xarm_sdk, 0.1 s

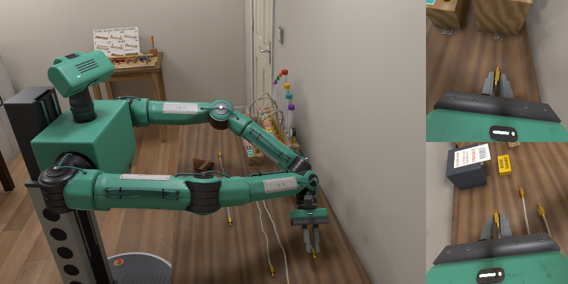R 793 -176 69, 9 -69 -72, -99 -14 1, 15. L 767 276 16, -3 71 -71, 100 4 0, 15. Base. Camera 633 -1011 921, -13 86 -49, 99 12 -6
right.set_servo_cartesian([793.1, -176.5, 69.1, 179.5, -44.0, -81.6])
right.set_gripper_position(117)
left.set_servo_cartesian([767.1, 276.3, 15.6, 179.9, -44.9, 92.7])
left.set_gripper_position(117)
base.move(0.0, 0.0, 0.0)

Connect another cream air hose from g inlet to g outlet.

right.set_servo_cartesian([793.7, -174.7, 74.3, 179.5, -36.1, -81.6])
right.set_gripper_position(0)
left.set_servo_cartesian([768.2, 272.0, 30.7, 179.8, -37.8, 92.7])
left.set_gripper_position(1)
base.move(0.0, -0.2, 0.0)
